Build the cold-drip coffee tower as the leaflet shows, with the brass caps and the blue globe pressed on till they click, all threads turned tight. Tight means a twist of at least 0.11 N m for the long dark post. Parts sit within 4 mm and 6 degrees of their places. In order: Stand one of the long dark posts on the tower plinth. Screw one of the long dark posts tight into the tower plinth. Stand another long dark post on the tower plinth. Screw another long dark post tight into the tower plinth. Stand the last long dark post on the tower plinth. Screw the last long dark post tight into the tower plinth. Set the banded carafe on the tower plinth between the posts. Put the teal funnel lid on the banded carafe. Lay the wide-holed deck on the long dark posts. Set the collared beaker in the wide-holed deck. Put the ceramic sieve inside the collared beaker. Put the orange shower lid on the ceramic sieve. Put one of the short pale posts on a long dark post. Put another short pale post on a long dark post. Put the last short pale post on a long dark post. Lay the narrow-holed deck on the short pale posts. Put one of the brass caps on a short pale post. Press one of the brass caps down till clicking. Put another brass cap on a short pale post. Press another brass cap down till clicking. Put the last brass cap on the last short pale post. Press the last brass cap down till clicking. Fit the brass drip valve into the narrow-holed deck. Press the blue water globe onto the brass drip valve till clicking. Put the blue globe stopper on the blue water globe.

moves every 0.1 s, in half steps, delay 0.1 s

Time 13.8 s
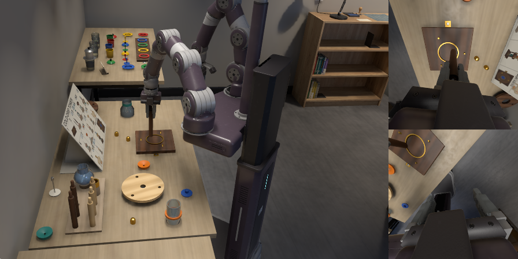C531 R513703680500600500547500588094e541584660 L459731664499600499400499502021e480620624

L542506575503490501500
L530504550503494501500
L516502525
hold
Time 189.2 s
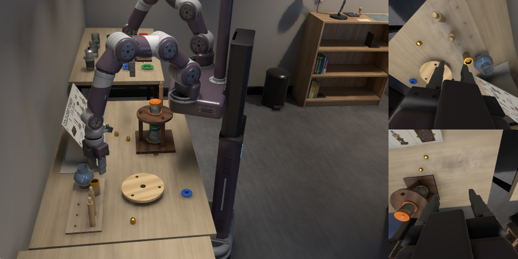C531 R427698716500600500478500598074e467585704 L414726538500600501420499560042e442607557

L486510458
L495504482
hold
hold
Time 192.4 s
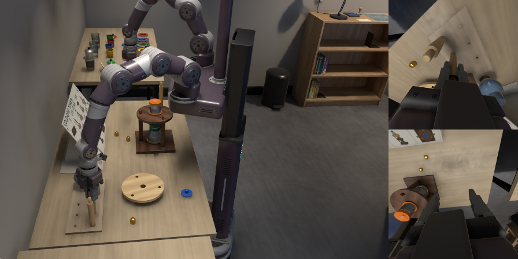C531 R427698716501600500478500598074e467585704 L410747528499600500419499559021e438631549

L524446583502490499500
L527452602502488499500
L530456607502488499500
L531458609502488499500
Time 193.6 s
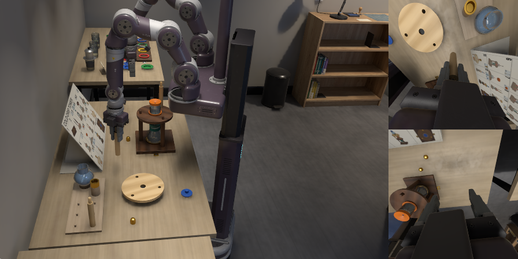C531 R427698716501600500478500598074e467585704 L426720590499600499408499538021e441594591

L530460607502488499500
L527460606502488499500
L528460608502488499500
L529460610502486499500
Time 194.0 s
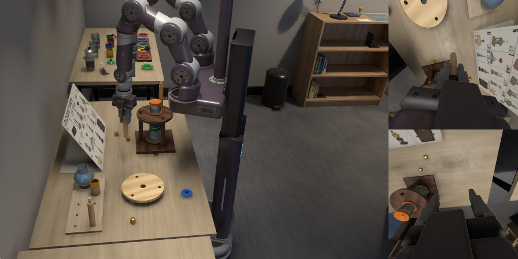C531 R427698716501600500478500598074e467585704 L433711616499600500404499529021e449586609

L529458610502486499500
L528460608502488499500
L528460608502488499500
L527460606502488499500
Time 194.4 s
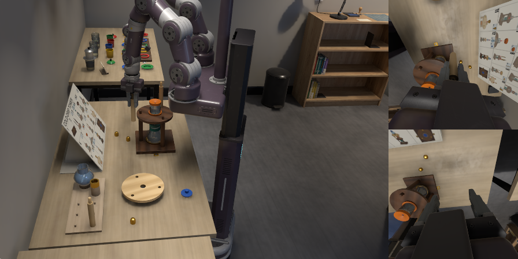C531 R427698716501600500478500598074e467585704 L439702640499600499402499519021e460581622

L526464600502490499500
L522470580502492499500
L515478556502494499500
L508488530
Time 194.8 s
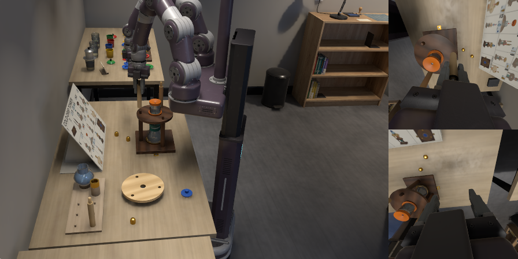C531 R427698717501600500478500598074e467585704 L444695659500600499401500513021e468579630

L502496508503498501500
hold
hold
L502498499
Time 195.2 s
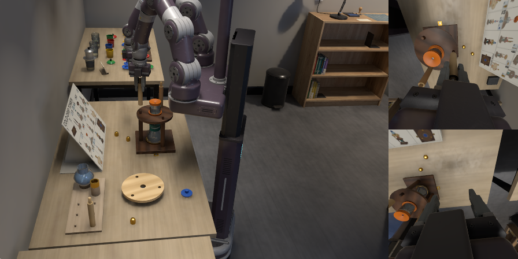C531 R427698716501600500478500598074e467585704 L444694662500600500401500511021e469579631

hold
L501508502
L498528508502500499500
L498536508
L498530505
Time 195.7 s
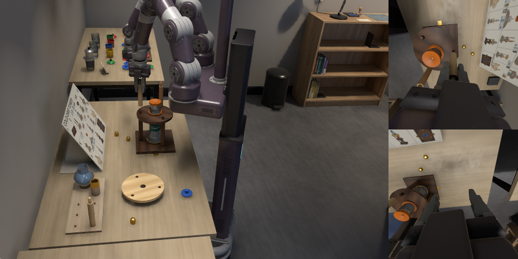C531 R427698716500600500478500598074e467585704 L444696662500600500401500511021e467581633

L500522500
L503518498
L503516498
L502516499
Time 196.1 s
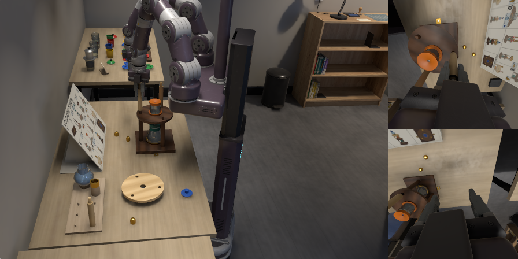C531 R427698716501600500478500598074e467585704 L444703663500600501401500511021e465585636

L500516500
L502514499
L502508499
hold
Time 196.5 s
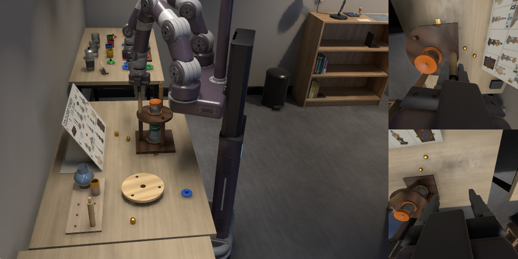C531 R427698716501600500478500598074e467585704 L444707663500600500401500511021e463587638

L502500499
hold
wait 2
R481498506 L502498499500500500515
R458500512 L502496499
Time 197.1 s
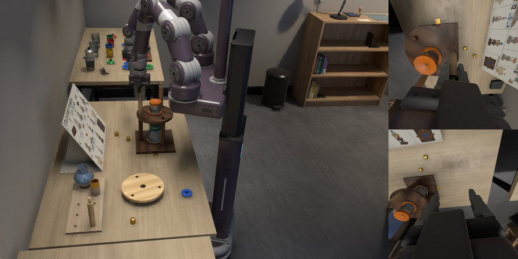C531 R427698716501600500478500598074e467585704 L444707663500600501401500511021e463588639

R443500516 L500476500
R436500517 L501452497
R448500513 L503430496
R465498508 L500418491
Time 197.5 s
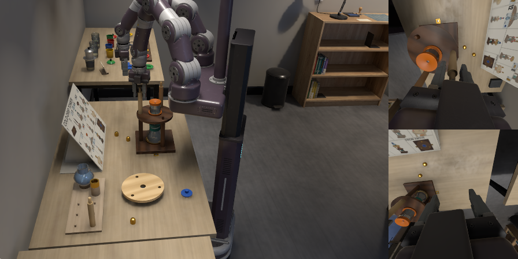C531 R415698720501600500478500598074e461590706 L444702663500600501401500511036e465584636

R482496505 L496432463500506500500
L489460431500512500500
R501498497 L483494404499516498500
L480520390499516498500
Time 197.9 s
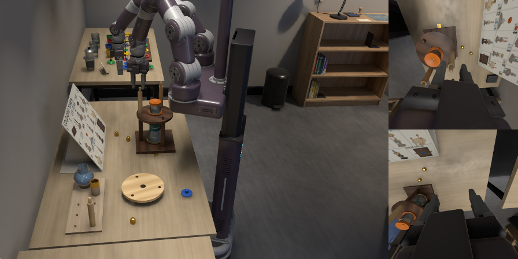C531 R410698722501600500478500598074e458593707 L442689656500600502401499516036e470575625

L479530384498518501500
L480532385498518501506
L480532385498516501500
L480532385497516499500
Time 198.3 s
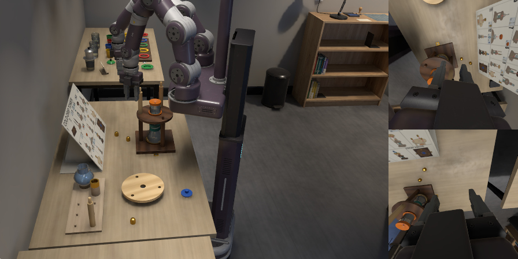C531 R410698721501600500478500598074e458593707 L437694632500600502404500528042e465575615

L480532385497518499500
L480532385498518501500
L478532386498516501500
L478532386497516502500
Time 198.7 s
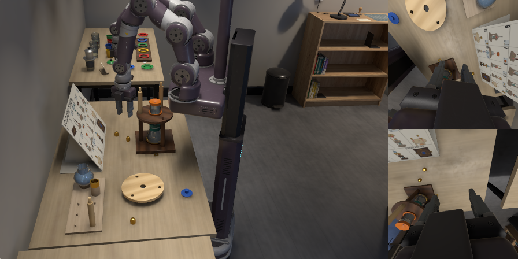C531 R410698721500600500478500598074e458593707 L432701608501600502408500540042e456579602

L479532384497518502500
L480532385498518501500
L480532385498516501500
L479532384497516502500
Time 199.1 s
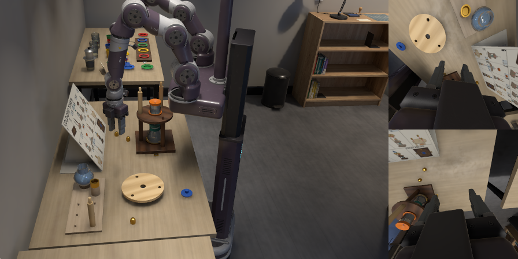C531 R410698721500600500478500598074e458593707 L426708583500600502414499551042e449585586

L479532384496518500500
L480532385497518499500
L480532385498518501500
L479532384497516502500
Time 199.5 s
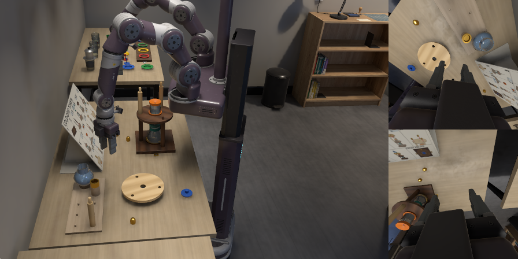C531 R410698721500600500478500598074e458593707 L421715558501600502422499562042e446594570

L477532385497516502500
L478532386497518499500
L480532390497518499500
L480530394498516501500
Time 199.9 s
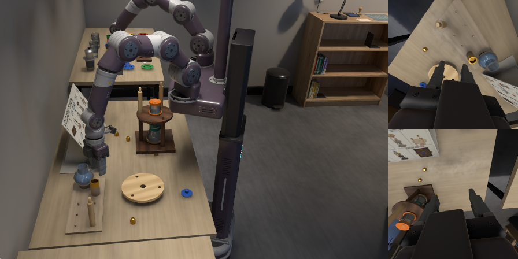C531 R410698721500600500478500598074e458593707 L416723533500600501430499572042e445605555

L484522415498512501500
L491516439497508502500
L497508470497504502500
hold
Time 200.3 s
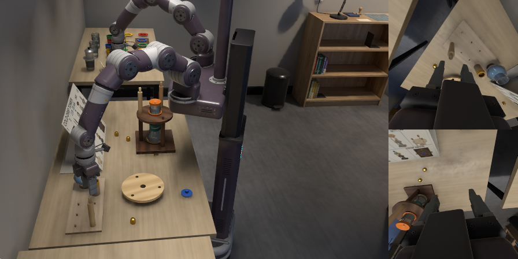C531 R410698721501600500478500598074e458593707 L412728515500600501437499578042e445617545

hold
L503498501
L502502499
L500524496
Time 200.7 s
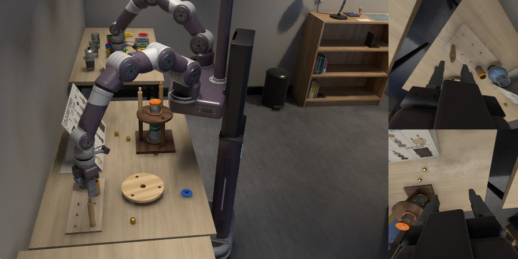C531 R410698721501600500478500598074e458593707 L412728514500600500438500578042e445618545

L502548495
L501560497
L502560499
L503556501
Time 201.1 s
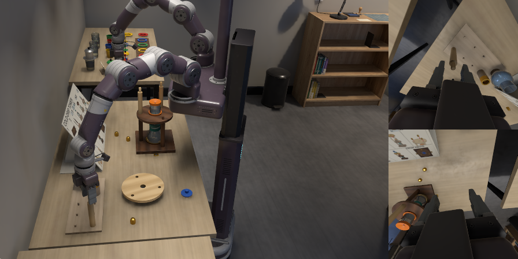C531 R410698721501600500478500598074e458593707 L412736513500600500438500578042e444626543

L503552501
L501538502
L502526503499500503470
hold
